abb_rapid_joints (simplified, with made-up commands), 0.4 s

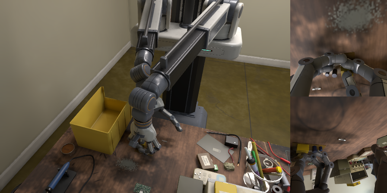R joints -10 74 80 36 -42 -130, 644 33 43, 50 48 -72, -54 82 17, 126, tips 0 -75 146, 12 74 147, -12 74 147. L joints -16 81 274 0 -81 94, 709 -14 2, 0 1 -100, -21 -98 -1, 2, tips 0 13 130, 12 6 126, -12 -17 131. Torso joints 604. Camera 1164 145 638, -75 -25 -62, -31 95 0
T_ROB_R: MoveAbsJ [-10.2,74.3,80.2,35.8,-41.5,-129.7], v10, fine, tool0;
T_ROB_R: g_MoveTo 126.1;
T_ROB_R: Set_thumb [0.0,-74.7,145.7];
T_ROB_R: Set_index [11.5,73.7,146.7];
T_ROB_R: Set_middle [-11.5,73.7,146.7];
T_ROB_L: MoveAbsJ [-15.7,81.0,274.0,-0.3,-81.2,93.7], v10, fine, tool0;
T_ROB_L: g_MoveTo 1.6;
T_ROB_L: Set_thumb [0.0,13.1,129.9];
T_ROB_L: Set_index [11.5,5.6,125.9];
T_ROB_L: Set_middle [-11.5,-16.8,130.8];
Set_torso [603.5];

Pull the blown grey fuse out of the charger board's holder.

T_ROB_R: MoveAbsJ [-8.9,73.1,92.8,40.3,-44.6,-130.4], v150, fine, tool0;
T_ROB_R: g_MoveTo 116.4;
T_ROB_R: Set_thumb [0.0,-70.2,147.4];
T_ROB_R: Set_index [11.5,73.6,146.7];
T_ROB_R: Set_middle [-11.5,73.6,146.7];
T_ROB_L: MoveAbsJ [-13.6,81.0,268.6,5.1,-79.9,90.8], v60, fine, tool0;
T_ROB_L: g_MoveTo 0.0;
T_ROB_L: Set_thumb [0.0,-7.3,114.5];
T_ROB_L: Set_index [11.5,12.1,120.7];
T_ROB_L: Set_middle [-11.5,4.3,119.7];
Set_torso [602.1];
